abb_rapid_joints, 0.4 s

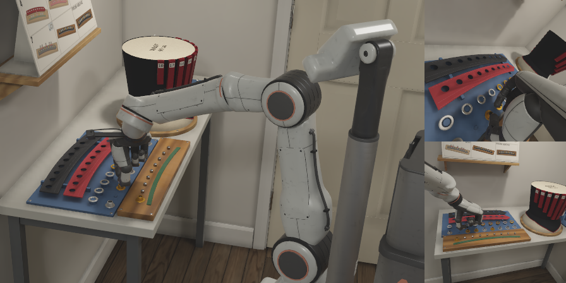R joints 5 5 110 -52 49 54, 635 -132 25, 0 0 -100, 67 -74 0, 6, tips 24 47 155, 25 87 157, 9 61 105, -14 57 93, -30 56 83. Torso joints 279. Base. Camera -259 1199 955, 38 -81 -45, -89 -45 6
MoveAbsJ [4.5,5.2,110.0,-51.6,49.3,54.3], vmax, fine, tool0;
g_MoveTo 5.7;
Set_thumb [24.1,47.0,155.0];
Set_index [25.5,86.7,156.7];
Set_middle [9.1,61.3,105.3];
Set_ring [-13.7,57.0,93.1];
Set_little [-30.4,56.0,82.7];
Set_torso [279.1];
Set_base [0.0,0.0,0.0];

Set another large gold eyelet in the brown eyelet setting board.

MoveAbsJ [4.5,5.4,111.0,-52.5,47.8,56.2], vmax, fine, tool0;
g_MoveTo 6.1;
Set_thumb [24.1,47.1,155.0];
Set_index [25.4,86.5,156.6];
Set_middle [9.1,61.5,105.6];
Set_ring [-13.7,56.9,93.7];
Set_little [-30.4,55.0,84.7];
Set_base [0.0,-0.1,0.0];
